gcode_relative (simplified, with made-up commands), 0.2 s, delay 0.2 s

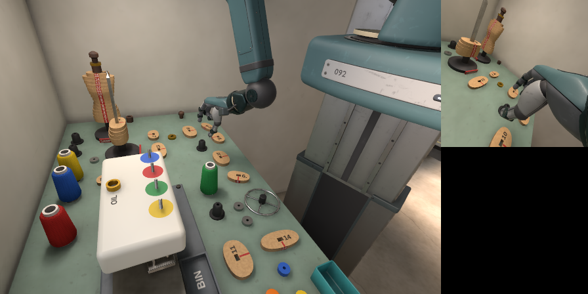R 98 -396 138, 14 -31 -94, -13 -95 29, 36, tips 15 12 124, 15 82 125, 6 44 74. Base. Camera 514 98 478, -59 -59 -54, -74 67 7

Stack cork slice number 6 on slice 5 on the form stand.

G91 G1 X-5.4 Y28.5 Z-18.6 A0.1 B-7.9 C-7.0 S36.8
